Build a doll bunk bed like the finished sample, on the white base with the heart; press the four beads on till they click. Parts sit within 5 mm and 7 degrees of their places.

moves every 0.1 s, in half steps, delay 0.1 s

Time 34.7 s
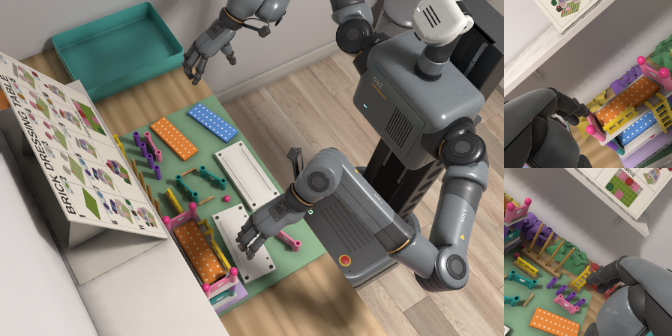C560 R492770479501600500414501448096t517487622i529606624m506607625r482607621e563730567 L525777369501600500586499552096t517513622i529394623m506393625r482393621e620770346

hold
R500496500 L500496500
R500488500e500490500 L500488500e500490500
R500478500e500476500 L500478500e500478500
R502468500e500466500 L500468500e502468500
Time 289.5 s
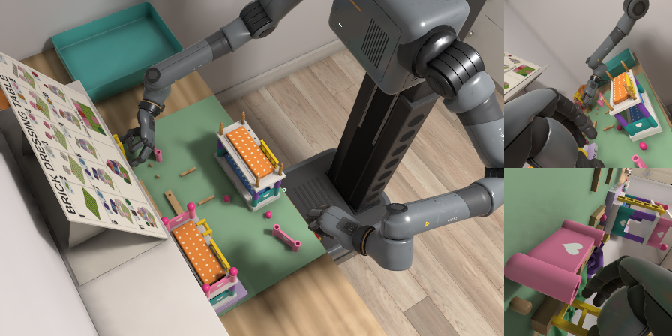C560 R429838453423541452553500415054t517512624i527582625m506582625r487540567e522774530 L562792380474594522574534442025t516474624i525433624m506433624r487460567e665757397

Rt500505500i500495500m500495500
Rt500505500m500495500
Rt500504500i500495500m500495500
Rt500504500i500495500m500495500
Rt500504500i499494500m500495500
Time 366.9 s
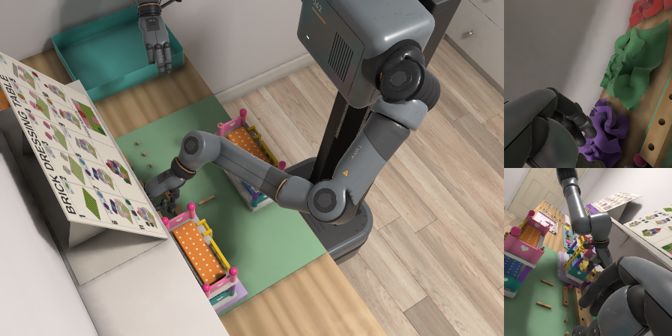C560 R457792499508594467520466408022t517528623i525566624m506566624r487540566e498699576 L462819399504591459598506521028t517475623i526431625m506431625r487460567e561758378

L508552488502498500500e505510505
L505542493e504510507
L504526497
hold
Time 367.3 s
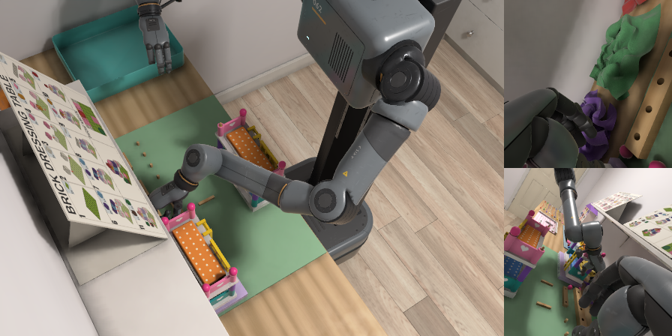C560 R457792499508594467520466408022t517528623i525566624m506566624r487540566e498699576 L463828397504592460597505522028t517475623i526431625m506431625r487460567e562759379

hold
hold
L496518499
L491540498
L487554498
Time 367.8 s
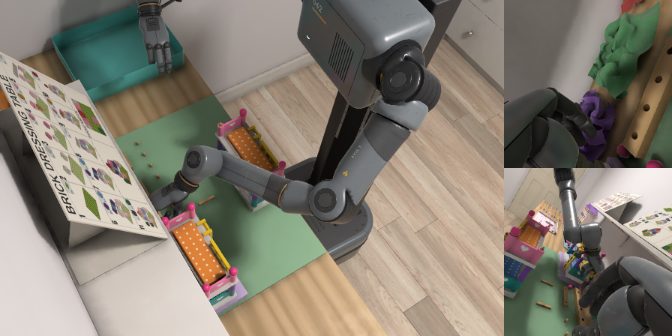C560 R457792499508594467520466408022t517528623i525566624m506566624r487540566e498699576 L463831397504592460597505522028t517475623i526431625m506431625r487460567e561761381

L485556499500502500500
L489550496
L496540491
L500532490
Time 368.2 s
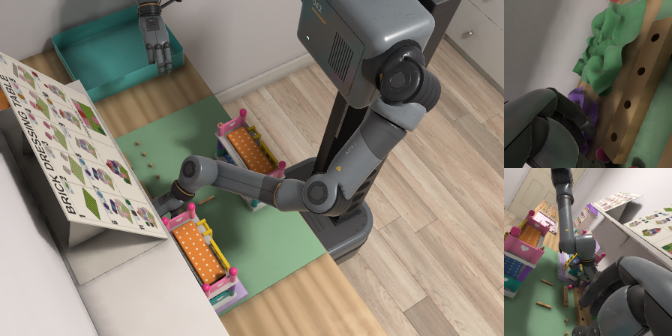C560 R457792499508594467520466408022t517528623i525566624m506566624r487540566e498699576 L460842396504592460598505522028t517475623i526431625m506431625r487460567e559764387

L502524489
L501512494
L502504498
hold
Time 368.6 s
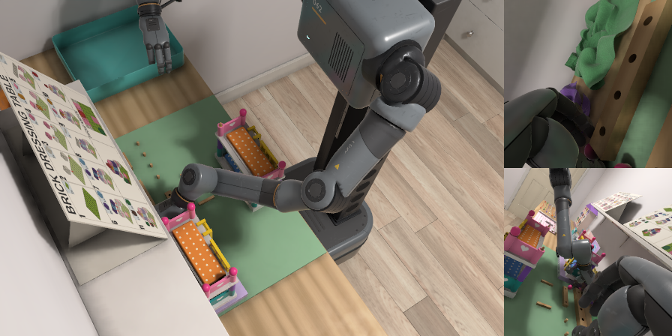C560 R457792499508594467520466408022t517528623i525566624m506566624r487540566e498699576 L460847395504592460598505522028t517475623i526431625m506431625r487460567e559765388

hold
Lt500497501i500503500m500503500
Lt500495501i499505500m500506500
Lt500495500i499506500
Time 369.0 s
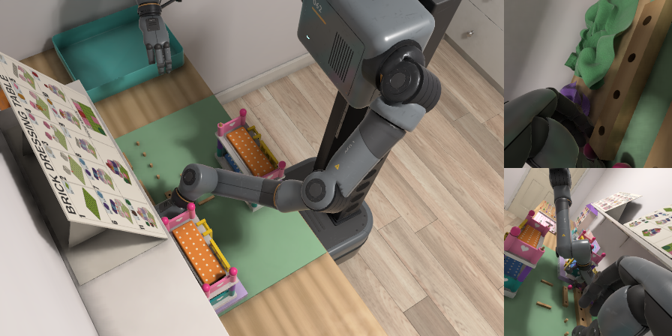C560 R457792499508594467520466408022t517528623i525566624m506566624r487540566e498699576 L461847395504592460598505522023t517473624i525434625m506434625r487460567e559765388

Lt500494500i499506500m500506500
Lt500494500i499506500m500506500
Lt500495500i499506500m500506500
Lt500498499i500502499m500502499
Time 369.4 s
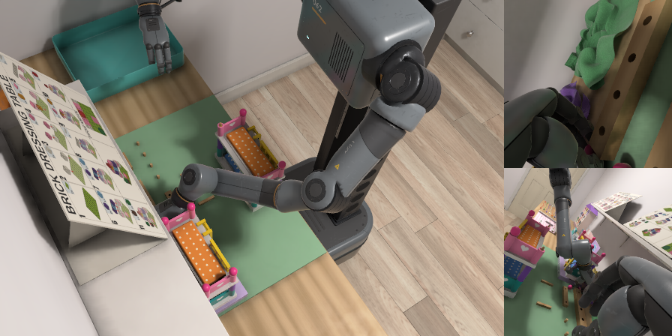C560 R457792499508594467520466408022t517528623i525566624m506566624r487540566e498699576 L461847395504592460598505522013t517469624i525439625m506439625r487460567e559765388

Lt500492497i500504498m500503497r500500499
Lt501486495i500506497m500506496r500500497
Lt502483494i499508497m500508496
L500496500t502485495r500500497
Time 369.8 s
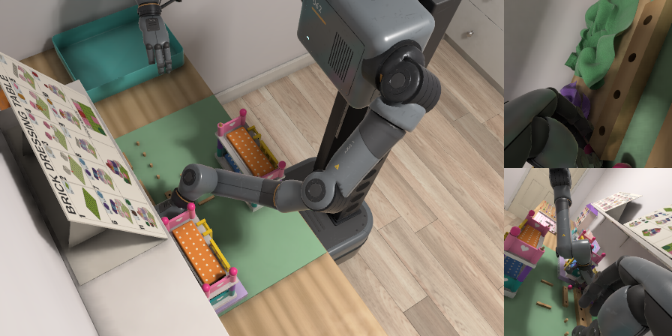C560 R457792499508594467520466408022t517528623i525566624m506566624r487540566e498699576 L461847395504592460598505522010t517466623i525440624m506439624r487460564e559765388

L500486502t501488496i499507498m500507497r500500497e498490490
L501472506500502500500t501491498i500506499m500506498r500500497
L507460515500506500500r500500497
L516450527500510500500r500500497
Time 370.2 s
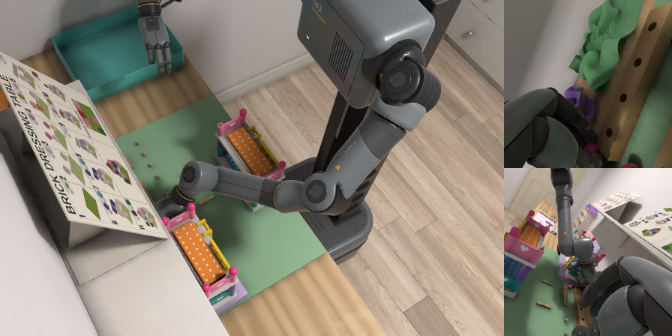C560 R457792499508594467520466408022t517528623i525566624m506566624r487540566e498699576 L461841396503592460598505520011t517467623i525441625m506439625r487459561e560763385

L523440544500512500500t501488496i500505498m500507497
L531436555500514500500t501486496i500506498r500499497
L537436564500514500500t502485495m500508497e517486472
L540440568500514498500i499507497
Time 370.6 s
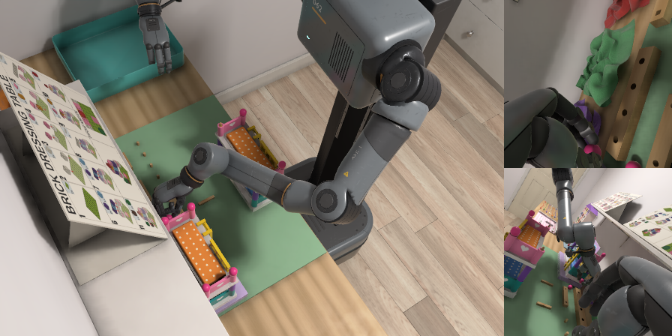C560 R457792499508594467520466408022t517528623i525566624m506566624r487540566e498699576 L467828407498592460599506510010t517467623i525441625m506440625r487459557e564760378

L541442571500516498500r500499499
L541442573500516498500
L543444575500516500500
L544448577500516500500e496496499
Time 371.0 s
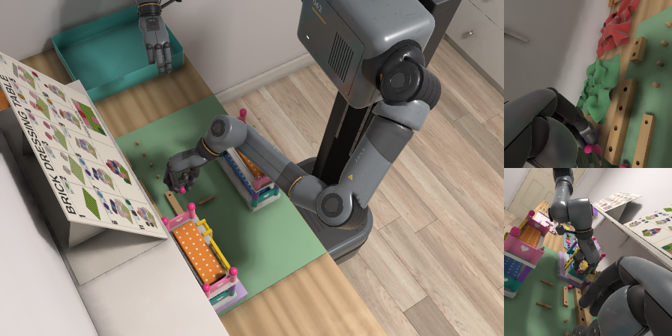C560 R457792499508594467520466408022t517528623i525566624m506566624r487540566e498699576 L475816421495592460600506499010t517466623i525441624m506440625r486458557e566759376

L543450575500516498500e490494502
L541448575500516498500e487498507
L542450577500516500500e484504513
L544452579500516500500e481506518
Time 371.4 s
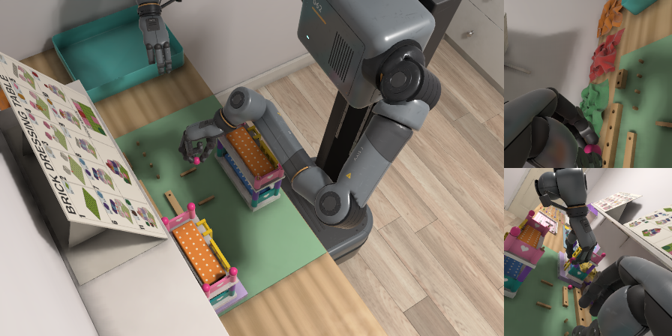C560 R457792499508594467520466408022t517528623i525566624m506566624r487540566e498699576 L485804439489592461599506485010t517466623i525441624m506440625r486458557e564759377

L544454579500514500500t501488496i500505498r500499500e478506523
L544458577500514500500t501490497i500505499m500507497e475506527
L540466568500514498500i500504499m500506497
L534474558500512498500
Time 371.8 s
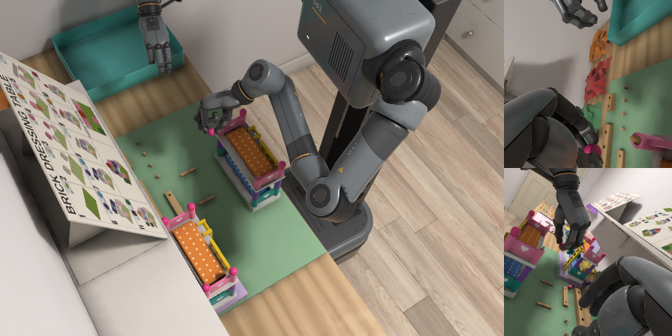C560 R457792499508594467520466408022t517528623i525566624m506566624r487540566e498699576 L494796454485591463597506476010t517467623i525441624m506440625r486457557e560760381

L525486544500508500500
L518496531500506500500
L509502516
hold
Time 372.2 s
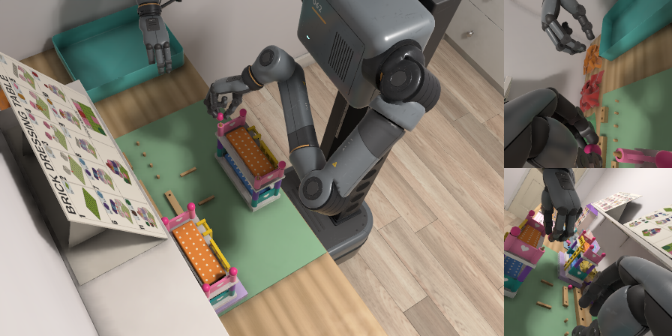C560 R457792499508594467520466408022t517528623i525566624m506566624r487540566e498699576 L499793462483591463595506470010t517467623i525441625m506440625r486457557e557762387

L500500500
hold
L500500500
L500504500
L502510500
L502512500
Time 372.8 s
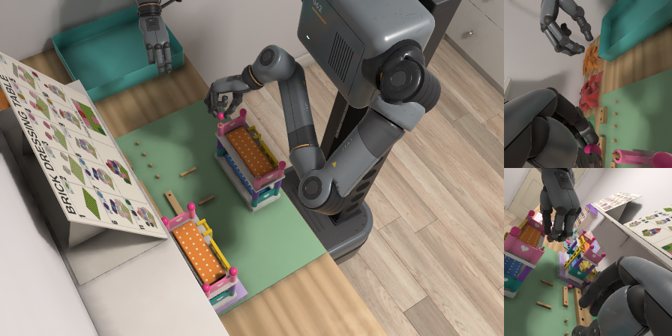C560 R457792499508594467520466408022t517528623i525566624m506566624r487540566e498699576 L499794463483592463595505470010t517467623i525441625m506440625r486457557e557762387

L500512498
L500512498
L502512500
L502510500
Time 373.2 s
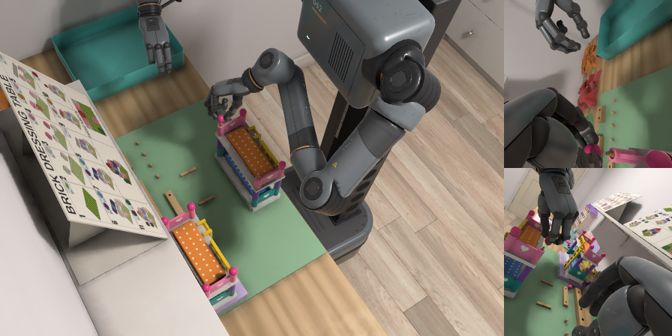C560 R457792499508594467520466408022t517528623i525566624m506566624r487540566e498699576 L499796462483592463595505470010t517467623i525441625m506440625r486457557e558763387

L500510500
L500512500
L500512500
L500512500
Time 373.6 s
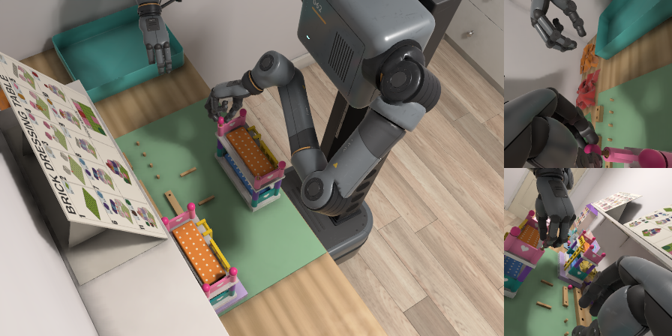C560 R457792499508594467520466408022t517528623i525566624m506566624r487540566e498699576 L499799462483592463595505470010t517467623i525441625m506440625r486457557e559764387

L502512500e497498496
L502512500e497496496
L500508500e502500498
L500506500
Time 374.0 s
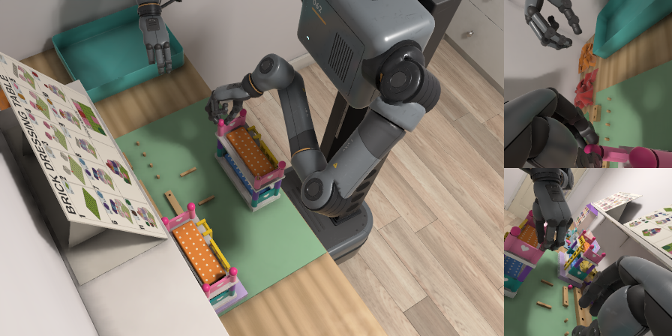C560 R457792499508594467520466408022t517528623i525566624m506566624r487540566e498699576 L499801462483591463595506470010t517467623i525441624m506440625r486457557e559763386

L500506498t501489496i500505498m500507497
L500500500t501487496i500506498m500508497
Lt501486496
L500500498
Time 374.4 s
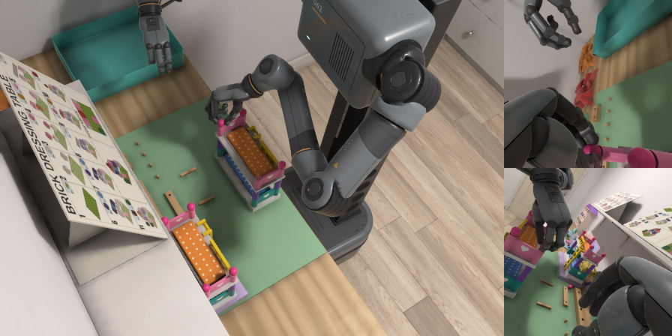C560 R457792499508594467520466408022t517528623i525566624m506566624r487540566e498699576 L499801463483591463595506470010t517467623i525441624m506440624r486457557e559763386

hold
hold
hold
Lt501490497i500505499m500506498
Lt500497499i500502499m500502499
